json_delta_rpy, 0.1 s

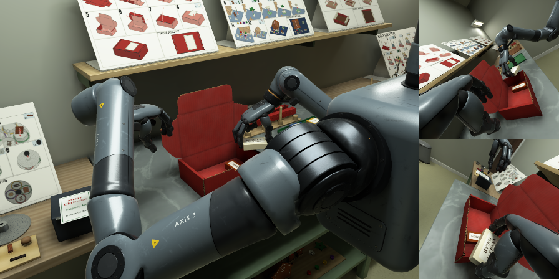R 542 -80 105, -1 0 -100, 49 87 0, 69, tips 16 5 124, 28 91 125, 6 91 124, -14 42 56. L 557 233 203, 16 -32 -94, -39 85 -35, 45, tips 17 -16 124, 26 -78 125, 6 -78 125, -13 -40 67. Base. Camera -172 525 555, 77 -47 -42, -54 -84 -5

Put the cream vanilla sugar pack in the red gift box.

{"right": {"position": {"x": -1.5, "y": 27.4, "z": 1.3}, "rotation": {"roll": 0.1, "pitch": 0.0, "yaw": 5.0}, "grip": 0.57}, "left": {"grip": 0.48}}
